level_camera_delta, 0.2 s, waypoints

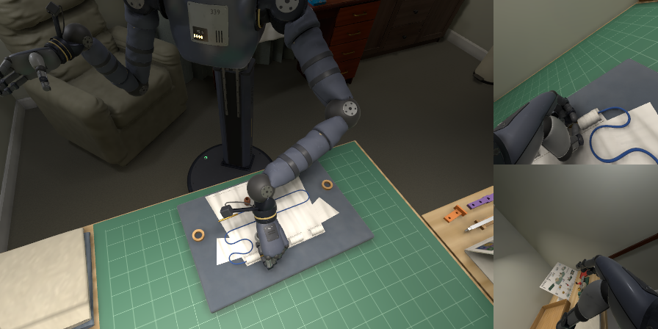R -540 416 554, 16 19 -97, -97 -12 -19, 96, tips 15 -12 123, 21 106 124, 4 106 125, -13 107 122, -28 104 102. L 46 800 286, -9 99 -4, -40 0 92, 0, tips 17 -37 106, 19 -54 108, 6 -44 74, -10 -40 66, -21 -39 60. Base. Camera 817, 0 79 61, 100 0 0

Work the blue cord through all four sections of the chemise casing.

R500500500 L500501500t500500499i500502499m500500498r500499499l500499499 B500500500
